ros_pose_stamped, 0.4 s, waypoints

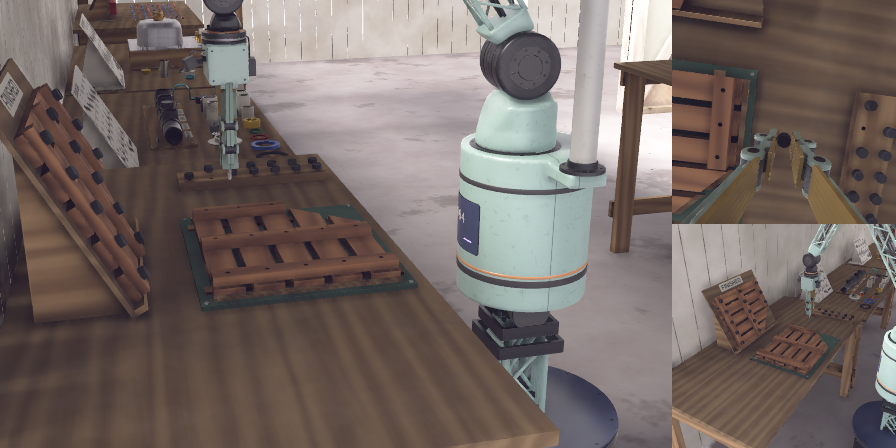R 646 -73 116, 1 -2 -100, -1 -100 2, 20. Base. Camera 857 1799 613, -22 -92 -33, -97 23 -1
pose: {position: {x: 0.6455, y: -0.0734, z: 0.1156}, orientation: {x: 1.000, y: -0.003, z: 0.004, w: 0.010}}
gripper: {position: 0.0202}
base: {forward: 0.0000, left: 0.0000, turn_left: 0.000}

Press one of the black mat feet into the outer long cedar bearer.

pose: {position: {x: 0.6237, y: 0.0793, z: 0.1156}, orientation: {x: 1.000, y: -0.003, z: 0.002, w: 0.000}}
gripper: {position: 0.0000}
base: {forward: -0.0001, left: -0.0001, turn_left: 0.000}
